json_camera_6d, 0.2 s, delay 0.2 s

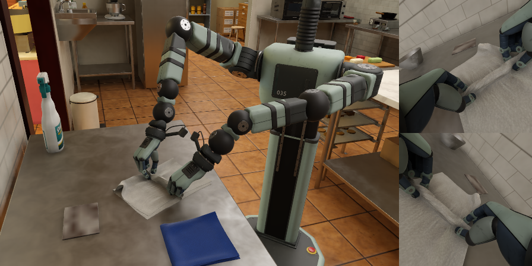R -153 131 996, 10 95 29, -69 28 -67, 0, tips 15 33 102, 15 46 103, 5 38 53, -9 36 47. L -72 168 929, -32 71 62, 69 -27 67, 0, tips 16 -34 102, 15 -47 103, 5 -38 53, -8 -36 47. Camera 1475, 3 -90 -44
{"right": {"position": [-0.153, 0.131, 0.996], "rotation": [0.714, 0.136, -0.687, -0.693, 0.275, -0.667], "gripper": 0.000, "thumb": [0.015, 0.033, 0.102], "index": [0.015, 0.046, 0.103], "middle": [0.005, 0.038, 0.053], "ring": [-0.009, 0.036, 0.047]}, "left": {"position": [-0.072, 0.168, 0.929], "rotation": [-0.649, -0.644, 0.405, 0.690, -0.273, 0.670], "gripper": 0.000, "thumb": [0.016, -0.034, 0.102], "index": [0.015, -0.047, 0.103], "middle": [0.005, -0.038, 0.053], "ring": [-0.008, -0.036, 0.047]}}

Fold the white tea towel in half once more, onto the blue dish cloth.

{"right": {"position": [-0.155, 0.105, 0.981], "rotation": [0.724, 0.140, -0.676, -0.688, 0.223, -0.690], "gripper": 0.000, "thumb": [0.014, 0.044, 0.099], "index": [0.016, 0.034, 0.100], "middle": [0.005, 0.037, 0.053], "ring": [-0.009, 0.036, 0.047]}, "left": {"position": [-0.075, 0.143, 0.914], "rotation": [-0.632, -0.648, 0.426, 0.693, -0.224, 0.686], "gripper": 0.000, "thumb": [0.014, -0.044, 0.098], "index": [0.016, -0.037, 0.099], "middle": [0.005, -0.038, 0.053], "ring": [-0.008, -0.036, 0.047]}}
